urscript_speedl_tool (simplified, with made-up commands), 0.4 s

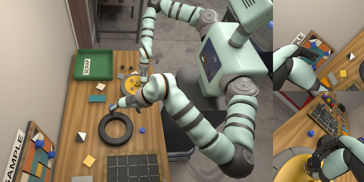R 120 889 647, 1 100 1, -10 1 -99, 21, tips 12 23 104, 21 57 105, 6 57 106. L 13 588 304, 1 100 0, 100 -1 7, 81, tips 13 10 103, 20 -89 104, 5 -89 105. Base. Camera 1898, 7 83 56, 100 -9 0

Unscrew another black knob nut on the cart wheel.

right: speedl(in_tool([-0.003, 0.002, -0.002, 0.01, -0.02, -1.42]), a=5)
right: rq_move(234)
right: set_thumb([-0.002, 0.001, 0.000])
right: set_index([0.000, 0.000, 0.000])
right: set_middle([0.000, 0.000, 0.000])
left: speedl(in_tool([-0.001, 0.002, -0.001, 0.00, 0.00, 0.00]), a=5)
left: rq_move(0)
left: set_thumb([0.000, 0.000, 0.000])
left: set_index([0.000, 0.000, 0.000])
left: set_middle([0.000, 0.000, 0.000])
set_base([0.000, 0.000, 0.000])
